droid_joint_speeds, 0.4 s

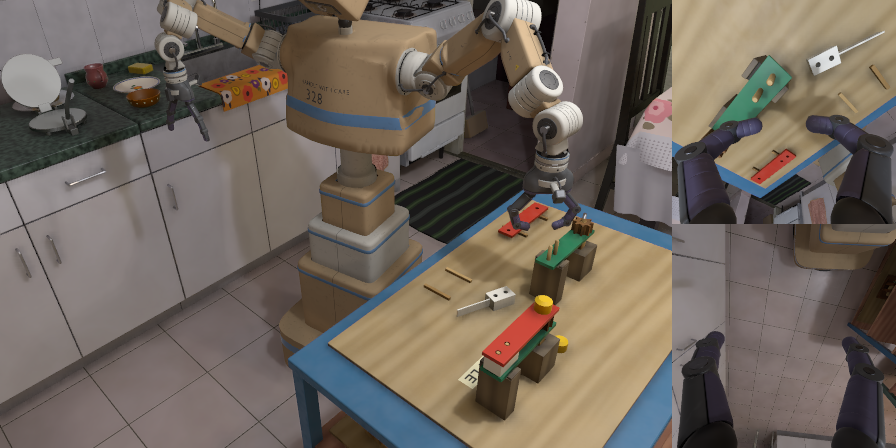R joints 136 40 -117 107 -84 32 61, 371 -311 1017, 0 0 -100, 0 100 0, 126, tips 0 -74 146, 0 74 147. L joints -20 136 -31 81 -34 50 -131, 283 658 968, -1 0 -100, 57 -83 -1, 43, tips 0 30 130, 0 -30 131. Torso joints 445. Base. Camera 1279 912 1630, -66 -52 -55, -59 81 -6

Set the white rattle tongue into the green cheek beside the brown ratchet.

[0.00, 0.00, 0.00, 0.00, 0.00, 0.00, 0.00, 0.00, 0.000, 0.000, 0.000, 0.000, 0.000, 0.000, -0.40, 0.14, 0.10, -0.06, 0.51, 0.03, -0.83, 0.66, 0.000, 0.000, 0.000, 0.000, 0.000, 0.000, 0.000, 0.000, 0.000, 0.000]
